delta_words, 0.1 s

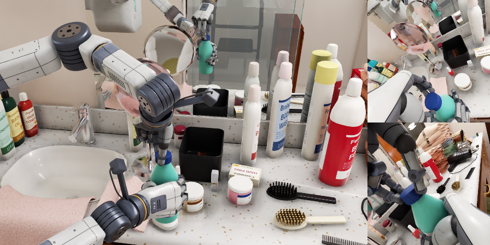R -49 559 712, -5 36 93, 100 -2 6, 33, tips 15 25 122, 21 82 127, 5 63 125, -12 76 121, -28 82 109. L -50 462 685, 2 100 0, 23 -1 -97, 30, tips 9 -25 124, 26 -70 126, 8 -70 126, -10 -43 56, -22 -42 51. Camera 716, 0 49 87, 100 0 0

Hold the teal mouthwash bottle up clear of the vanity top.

R right 1 tipleft 1 close 14t503531491i500492500m500484492r500499500l499493501 L left 2 near 2 tipaway 0 open 10t501509500i499491499m501492499r500500501l501501501
